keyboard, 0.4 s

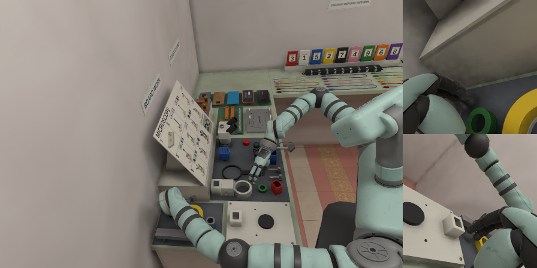R 131 763 663, -20 95 -22, -63 -30 -72, 67, tips 12 0 105, 18 79 106, 3 79 105. L -225 853 607, 0 100 0, 55 0 -84, 45, tips 13 -10 105, 18 -68 106, 4 -68 105. Base. Camera 1681, -8 62 78, 99 12 0

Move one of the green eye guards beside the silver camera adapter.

R> x1 L> f7 x13 thumb 0 -4 0 index 0 7 0 middle 0 6 0
